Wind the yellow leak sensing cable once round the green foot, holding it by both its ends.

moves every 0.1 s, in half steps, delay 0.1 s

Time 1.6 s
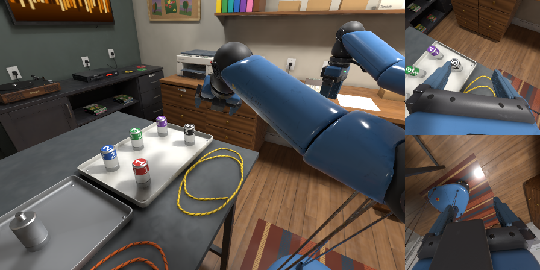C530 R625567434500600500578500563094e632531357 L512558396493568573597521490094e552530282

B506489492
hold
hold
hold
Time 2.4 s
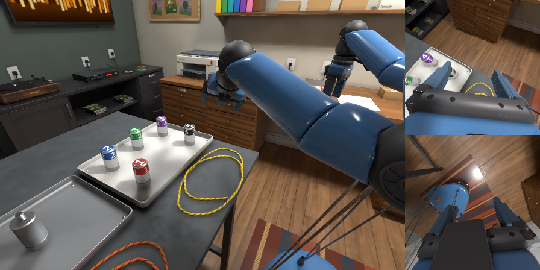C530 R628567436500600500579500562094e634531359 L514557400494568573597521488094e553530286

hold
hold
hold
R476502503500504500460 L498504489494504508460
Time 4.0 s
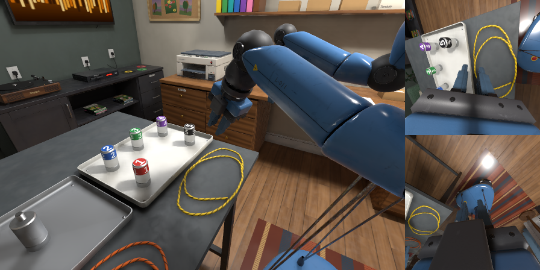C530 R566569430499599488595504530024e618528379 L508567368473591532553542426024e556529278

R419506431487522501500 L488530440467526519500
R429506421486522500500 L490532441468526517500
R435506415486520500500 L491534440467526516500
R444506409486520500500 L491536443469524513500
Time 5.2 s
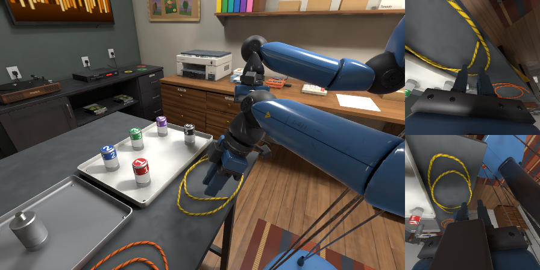C530 R532572374494591459599500487024e610528370 L503593338458591496509500400024e561526268

hold
hold
R500502500
hold
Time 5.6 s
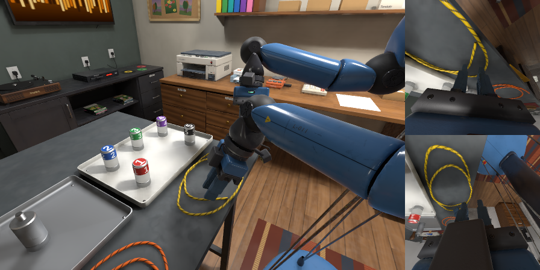C530 R532571372494591458599500486024e610528370 L503593337458591496509500400024e561526268

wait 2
R500504500
L500504503
hold
L500502500
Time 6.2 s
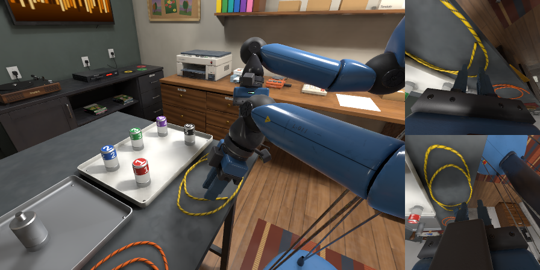C530 R532572372494591458599500486024e610528370 L503593338458591496509500400024e561526269

hold
L500504500
L500508503500502500500
L503510507
L501510508499502502500
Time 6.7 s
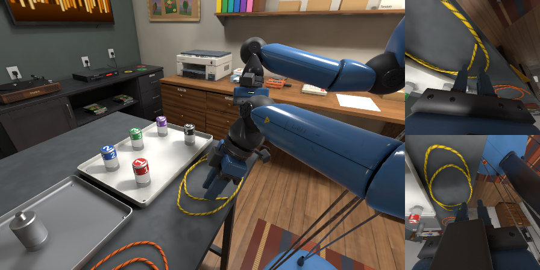C530 R532572372494591458599500486024e610528370 L503594338458591497509500400024e560526269

L500510507
L501512506500502500500
L502512504
L502512501
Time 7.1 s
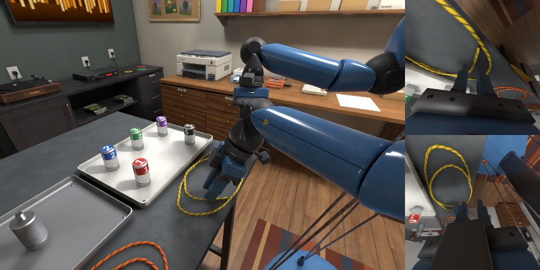C530 R532572372494591458599500486024e610528370 L503596340457590497507500400024e559526270

L500512500
L500512500
L500514500
L500514500
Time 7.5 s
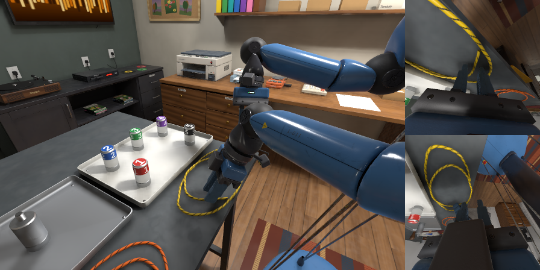C530 R532572372494591458599500486024e610528370 L503599340458590497507500400024e559527270

L500512500
L500512500
L500516500
L500502500
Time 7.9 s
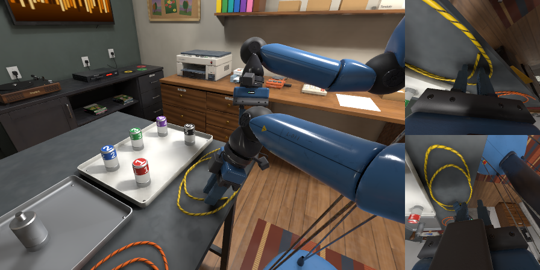C530 R532572372494591458599500486024e610528370 L503600340457590497507500400024e559527271

hold
hold
hold
hold
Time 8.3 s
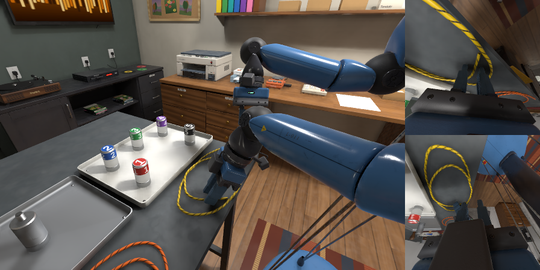C530 R532572373494590458599500486024e610528370 L503600340458591497507500400024e559527271

hold
L500502500500500500476
L500500500
hold
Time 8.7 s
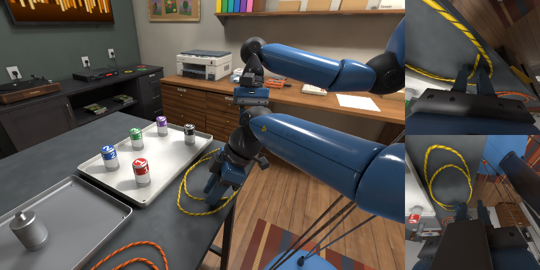C530 R532572372494591458599500486024e610528370 L503600340458590497507500400022e559527271

hold
hold
hold
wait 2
L499482502503500500500
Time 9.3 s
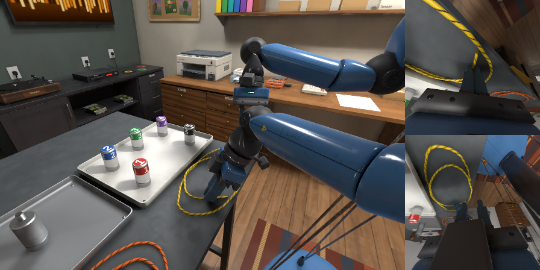C530 R532572372494591458599500486024e610528370 L503600340458590497507500400005e559527271

L498458503505502496500
L494436505508502496500
L493422507511502495500
L489418509513502495500
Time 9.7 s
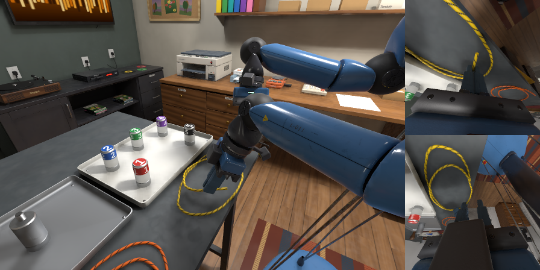C530 R532572372494591458599500486024e610528370 L502588341460592502506505400005e562525268

R500504500 L484418513515502493500
R498516503500502500500 L480418515515504493500
R497532508500504500500 L478418517515504493500
R496550509500504500500 L476420517516504492500
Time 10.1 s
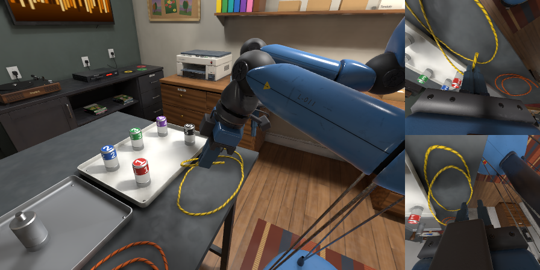C530 R532574373494590458599500485024e610528371 L499569343465593513504516401005e566526272

R496562509500504500500 L475424519519504491500
R497564508502504501500 L480438515515502493500
R498562506 L486458510511502495500
R500552503500502500500 L492480504
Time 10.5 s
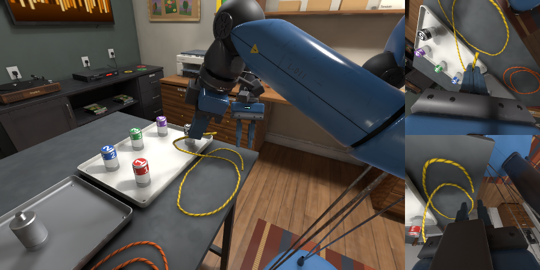C530 R531587375493591458598500482024e610527371 L494554347471592525503527404005e565528280

R500538500 L497496500
R500520500
hold
R500502500
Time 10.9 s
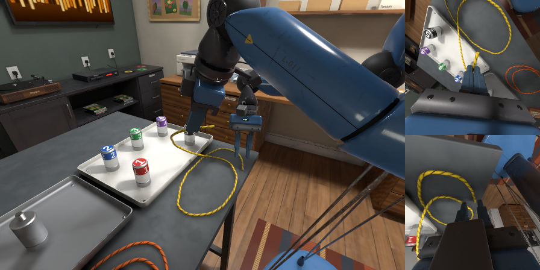C530 R531594375492591458598500482024e609527371 L494552347472592527503529404005e564528281

hold
R501504498
R503516492500492500500
R505530486502486501500
R502530490502490501500
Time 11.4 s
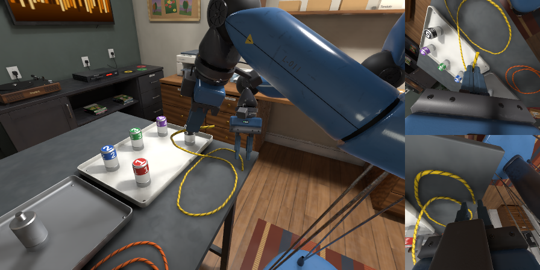C530 R532597373494591458599500487024e608527371 L494552347472592527503529404005e564528281

R502522497500496500500
R500512500
hold
hold
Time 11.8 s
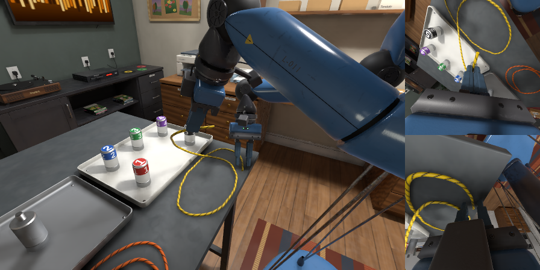C530 R532600373495591458599500489024e607527371 L494552347472592527503529404005e564528281

R500502500500500500476
hold
hold
hold
hold
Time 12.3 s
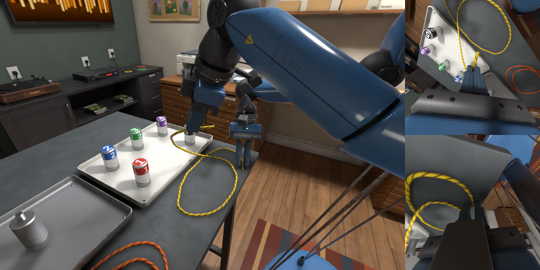C530 R532600373495591458599500489005e607527371 L494552347472592527503529404005e564528281

hold
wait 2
R500500503503498502500 L498506503495516504500
R501498506505496506500 L498510506490534510500
R501496506509492509500 L496514509485550514500
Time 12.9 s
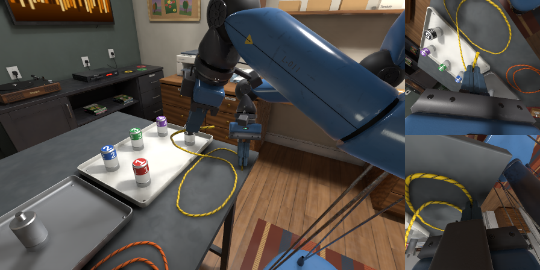C530 R532599373494591460599502490005e608527371 L493553348472592527494526404005e564528281

R503494507510490510500 L496518509480564518500
R503496507510490510500 L495520511479570519500
R500496507509490511500 L495520511481570521500
R501498506510490510500 L494520513481568521500
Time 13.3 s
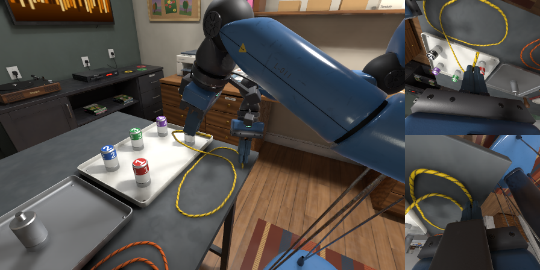C530 R532598375490593466599510498005e612528369 L492556350472592527446508416005e563529282

R501498508512490511500 L494522513478568521500
R501498508512488511500 L492522514479570522500
R503498507510490510500 L492524514481570521500
R500498507511490508500 L492524514479570519500
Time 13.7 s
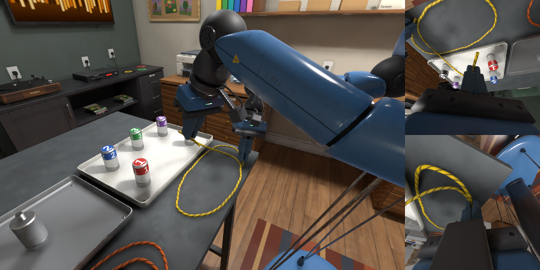C530 R532597377485595473598518507005e617529368 L490561353472592527411486456005e561529283

R500500507511488508500 L492524514481570521500
R501500508511490508500 L488528516482570522500
R501502508513490509500 L487530518481570523500
R501502508513490509500 L487530518483568525500
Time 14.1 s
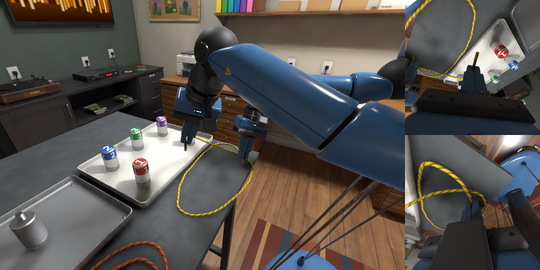C530 R532596379481596480596523517005e620530366 L488567357472592529406468510005e559530285

R503502507511490508500 L487530518484568526500
R501502508511488508500 L486532520485568528500
R501502508511488508500 L485532521487568532500
R500502507514490508500 L483534525486566534500
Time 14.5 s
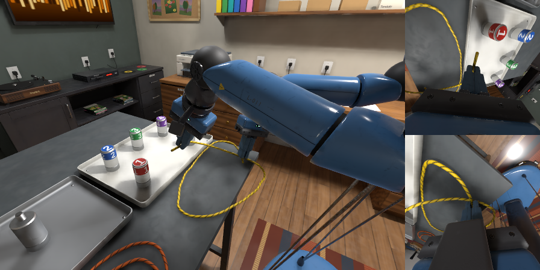C530 R533596380476596487592527527005e623530365 L485573361469589533432456559005e559530285

R500502507514490508500 L478538531486562534500
R503504507513490506500 L468540549489548526500
R501504508513490506500 L460540564490532515500
R500504510513490506500 L456536577488514496500
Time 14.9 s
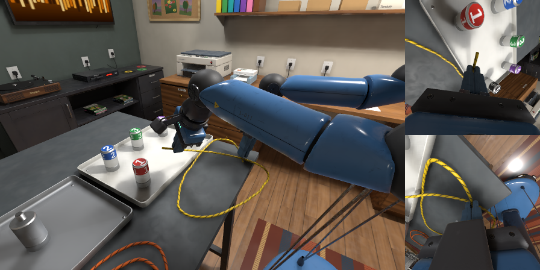C530 R533596382471596495588529537005e627531364 L479582370465586538472452583005e552531292

R501504508513490506500 L455530581487500484500
R501504508513488506500 L451524583490494483500
R500504507514488508500 L448520584494490488500
R501504508515490506500 L444518580500488493500
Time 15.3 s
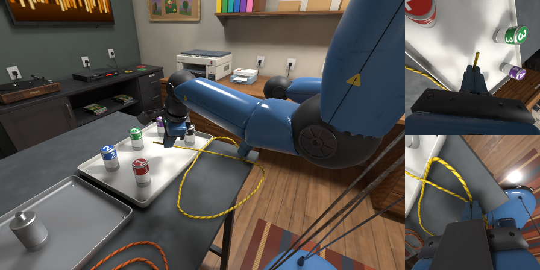C530 R533597384466594502583529548005e630531363 L468588388474592530469462587005e534528313

R503506507514490505500 L443518575503486495500
R501504506509492504500 L451514559505488496500
R502504504508496503500 L466510542505490496500
L481506521
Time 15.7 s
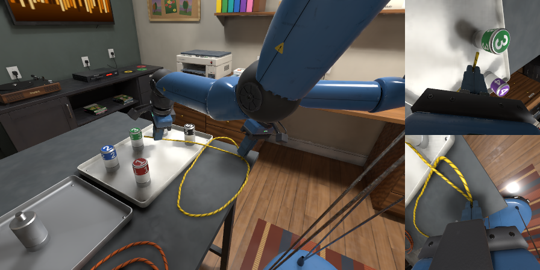C530 R533597385462592508579527555005e632531362 L457591403475592530459462583005e522522327

hold
hold
hold
hold
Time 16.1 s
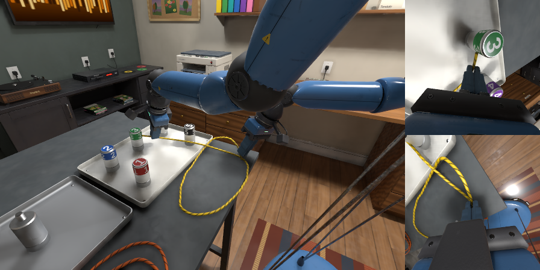C530 R533597386462592509578527556005e633531362 L456592405475592530458462582005e521521328

R500502500500498500500 L499502502
hold
Re500512500 Le501512498
Re500518500 L500500500e502520497
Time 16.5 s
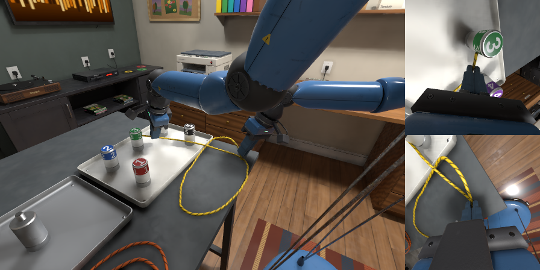C530 R533597386461592509578527557005e633532362 L455592405475592530458462582005e521522328

Re503522500 Le502524497
Re500522500 Le502524497
Re500526500 Le501528498
Re500528500 Le501530498
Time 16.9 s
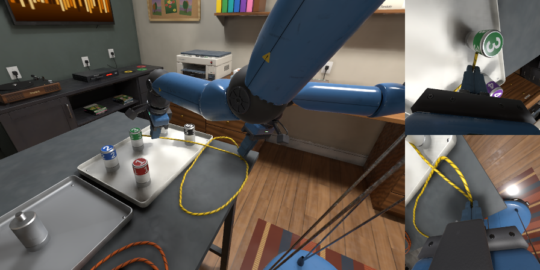C530 R533597386462592509578527557005e633537362 L456591405475592530458461582005e522528327

Re500532500 Le501534498
Re500536500 Le501536498
Re499538502 Le500538500
Re497538500 Le500538500
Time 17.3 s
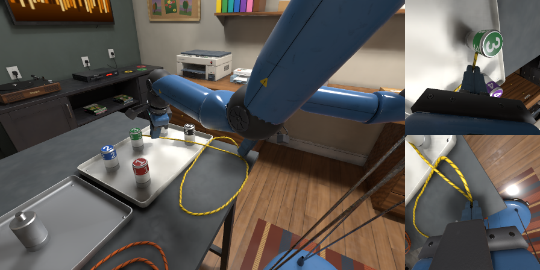C530 R533597386461592509578527557005e634545362 L456591405475592530458461582005e522536326

Re496538502 Le499538502
Re494540501 Le499538502
Re494540501 Le498538503
Re493540503 Le498538503
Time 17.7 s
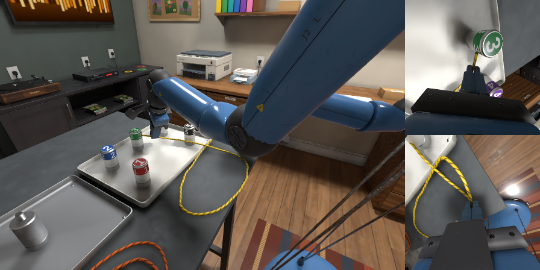C530 R533597386461592509578527557005e633553362 L456591405475592530458461582005e522544327

Re492540501 Le497538505
Re490540503 Le495536507
Re489540502 Le495536507
Re489540502 Le494536508
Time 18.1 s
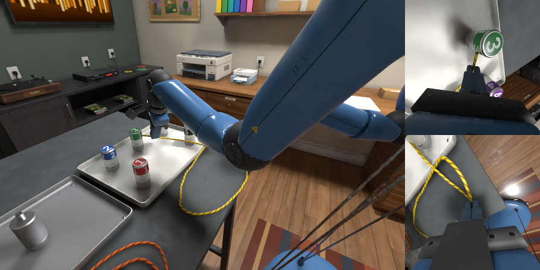C530 R533597386461592509578527557005e631562363 L456591405475592530458461582005e521553327

Re488540504 Le494536508
Re486540502 Le494534508
Re485540504 Le493534510
Re483540503 Le493534510
